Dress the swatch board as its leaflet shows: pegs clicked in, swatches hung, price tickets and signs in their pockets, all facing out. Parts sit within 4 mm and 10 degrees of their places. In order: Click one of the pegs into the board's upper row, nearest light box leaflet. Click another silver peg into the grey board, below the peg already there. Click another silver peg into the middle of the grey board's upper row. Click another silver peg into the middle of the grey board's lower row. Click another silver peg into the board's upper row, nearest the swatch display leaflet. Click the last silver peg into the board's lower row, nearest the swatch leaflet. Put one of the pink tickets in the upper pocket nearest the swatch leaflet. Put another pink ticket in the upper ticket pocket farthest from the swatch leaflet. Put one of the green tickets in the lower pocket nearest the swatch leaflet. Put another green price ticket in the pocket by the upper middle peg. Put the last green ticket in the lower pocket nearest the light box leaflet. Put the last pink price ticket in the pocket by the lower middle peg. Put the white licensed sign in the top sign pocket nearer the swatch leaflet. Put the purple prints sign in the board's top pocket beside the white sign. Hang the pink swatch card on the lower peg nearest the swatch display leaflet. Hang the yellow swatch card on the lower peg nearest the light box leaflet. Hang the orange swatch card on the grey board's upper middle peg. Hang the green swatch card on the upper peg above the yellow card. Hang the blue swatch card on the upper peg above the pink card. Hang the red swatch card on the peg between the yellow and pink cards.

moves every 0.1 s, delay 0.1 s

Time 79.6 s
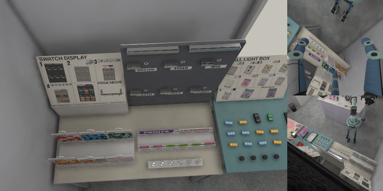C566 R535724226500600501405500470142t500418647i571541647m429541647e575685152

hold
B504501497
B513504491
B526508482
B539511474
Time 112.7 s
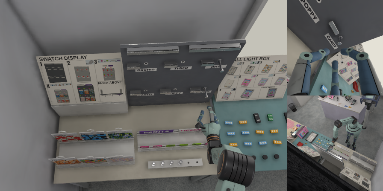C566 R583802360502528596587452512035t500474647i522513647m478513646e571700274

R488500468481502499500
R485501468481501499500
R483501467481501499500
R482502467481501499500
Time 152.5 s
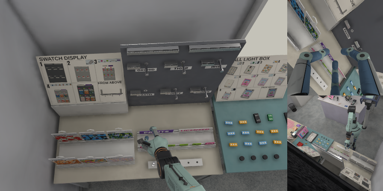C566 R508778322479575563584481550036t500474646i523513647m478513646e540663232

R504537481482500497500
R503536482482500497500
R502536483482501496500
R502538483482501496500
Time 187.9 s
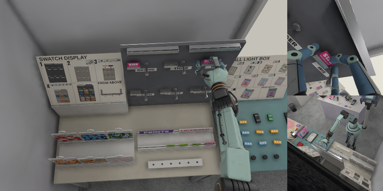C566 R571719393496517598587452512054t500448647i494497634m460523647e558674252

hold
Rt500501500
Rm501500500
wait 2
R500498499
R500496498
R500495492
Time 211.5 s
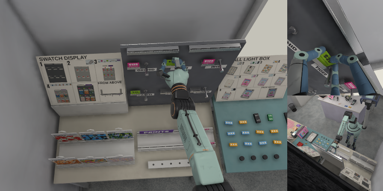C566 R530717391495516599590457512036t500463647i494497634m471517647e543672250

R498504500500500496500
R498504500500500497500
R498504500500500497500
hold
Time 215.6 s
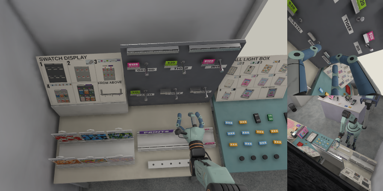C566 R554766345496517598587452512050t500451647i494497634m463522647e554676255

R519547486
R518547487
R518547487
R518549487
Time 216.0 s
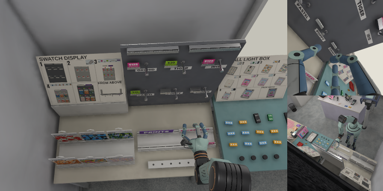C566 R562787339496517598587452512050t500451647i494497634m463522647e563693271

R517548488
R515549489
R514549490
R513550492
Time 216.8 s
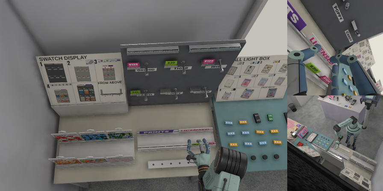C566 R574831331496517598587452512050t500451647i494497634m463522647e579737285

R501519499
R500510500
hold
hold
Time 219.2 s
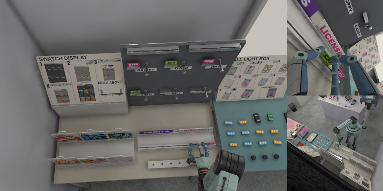C566 R576843330495517598586450513038t500461647i494497634m470518647e582747285

Rt500504499m504498499
Rt500505498m504497498
Rm504496498
Rm504494498
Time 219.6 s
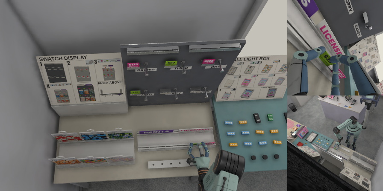C566 R576843330495517598586450513036t500463646i494497634m471518646e582747285

Rm503493499
hold
R500499500
R500494500
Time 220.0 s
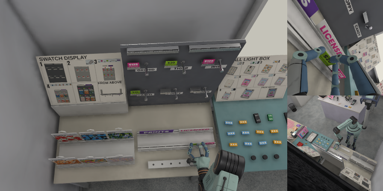C566 R576843330495517598586450513036t500463646i494497634m470517646e582747285

R500486500
R500476501
R500468502
R499460506500500501500
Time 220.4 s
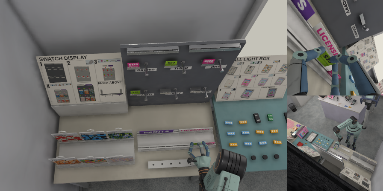C566 R576835331495517598586450513037t500463646i494497634m470517647e581736284

R499455510
R498453516500500501500
R497454521500500502500
R497457525500500502500
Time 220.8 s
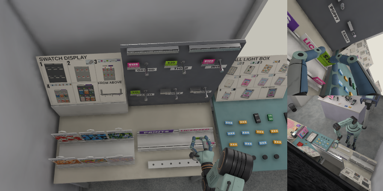C566 R576815336495518598587452513037t500463646i494497634m470517647e577715280

R497459529
R497462533500500501500
R496465535500500502500
R496468538
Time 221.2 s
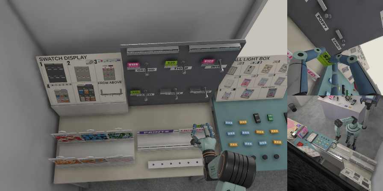C566 R574797350495517598588454513037t500463646i494497634m470517647e570699274

R496471541499500501500
R496476544499500502500
R496481545
R496488547500500501500
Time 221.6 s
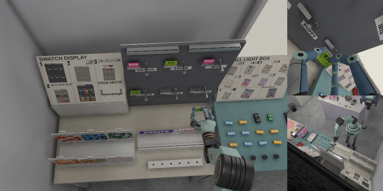C566 R572785368494518598589456513037t500463646i494497634m470517647e565695272

R497494547500500501500
R498499541
R498502533
R499503523
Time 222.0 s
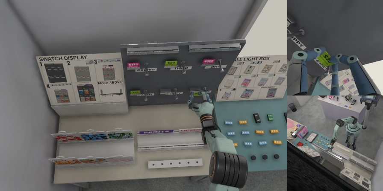C566 R571782387494518598589457513037t500463646i494497634m470517647e564702276

R499503515
R500502508
R500501502
hold
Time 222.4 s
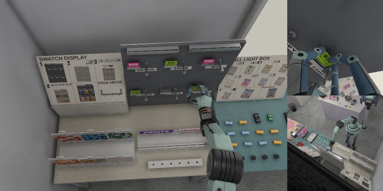C566 R571783393494518598589457513037t500463646i494497634m470517647e563704278

hold
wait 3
R501502500500501501500
R502503500499502502500
R502504501499502502500
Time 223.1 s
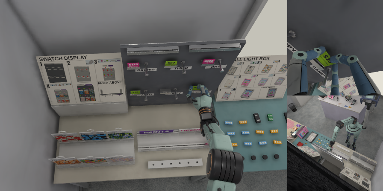C566 R571784393495518598590458512037t500463646i494497634m470517647e563705278

R501503501
R500503500
R500503500
hold
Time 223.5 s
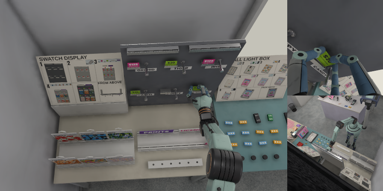C566 R572785393496518598591459512037t500463646i494497634m470517647e563706279

R501502500
R501502500
R501502500500500499500
R501501500
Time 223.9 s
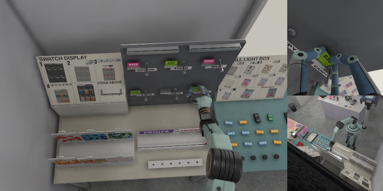C566 R572786393496519598591459512037t500463646i494497634m470517647e563706279

R500501500500500498500
R499502500500500497500
R498504500500500497500
R498504500501500497500
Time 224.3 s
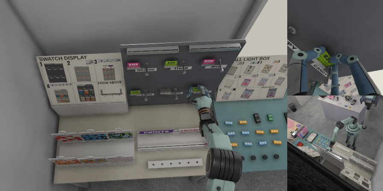C566 R572787393496519598589456512037t500462646i494497634m470517647e563707279

R498504500501500496500
R498504500500500496500
R498503500500500497500
R499502499
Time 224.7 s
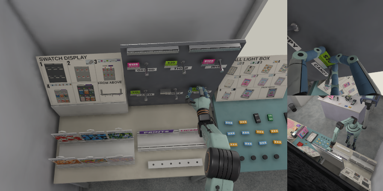C566 R571789393497518598587451511037t500462646i494497634m470517647e562708280

hold
R500501500
hold
R500500500
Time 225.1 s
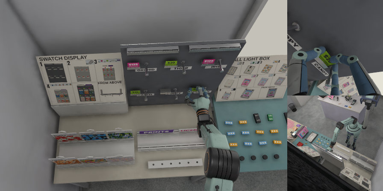C566 R571789393498518598586451511036t500463646i494497634m471517647e562708280

hold
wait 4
Rt500497500m498501500
Rt500484500m489506500
Rt500478499m488507500
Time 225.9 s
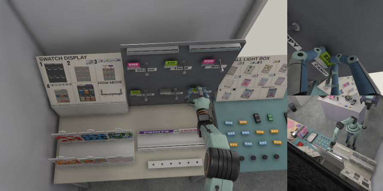C566 R571789393498518598586451511041t500459646i494497634m468518647e562708280

Rm488507500
Rt500498500m497502500
Rt500507501m502499500
Rt500509501
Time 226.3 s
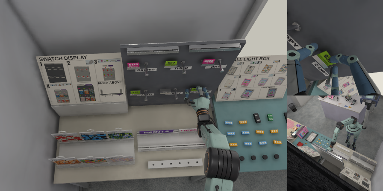C566 R571789393498518598586451511056t500446646i494497634m459524647e562708280

Rt500505501m503498500
hold
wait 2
R500498500
R500496498
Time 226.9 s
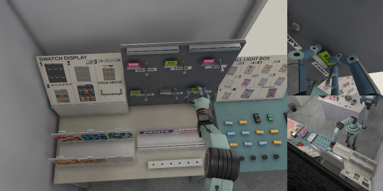C566 R571789393498518598586451511050t500451647i494497634m462522647e562708280

R501496492
R501496484
R502496474499500500500
R504497464498500500500
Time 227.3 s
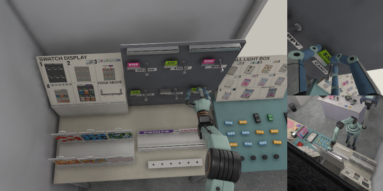C566 R571787388498518598586451511050t500451647i494497634m462522647e563703277

R507500456495500500500
R510505453493500500500
R514511453491499500500
R516516456490499500500
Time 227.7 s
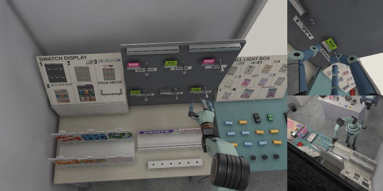C566 R574788369498526597586452515050t500451647i494497634m462522647e566693270

R519522458489500500500
R521526461490500500500
R522530464490499500500
R521532468490499500500
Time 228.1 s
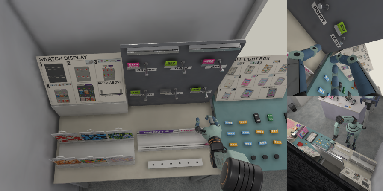C566 R583799350497540591586454523050t500451647i494497634m462522647e574692267

R520536471489499499500
R517540474489500499500
R514544479490500500500
R511546484490499500500
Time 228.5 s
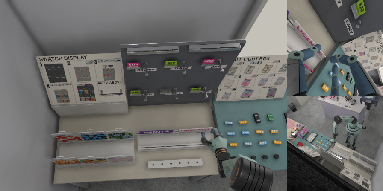C566 R591816338497554584585458530050t500451647i494497634m462522647e582699269

R507543490493499500500
R503538495496500500500
R502529498
R500519499
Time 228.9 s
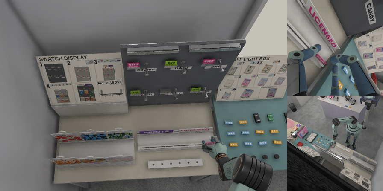C566 R594834334496561579585461535050t500451647i494497634m462522647e587711274

R500509500
hold
hold
hold
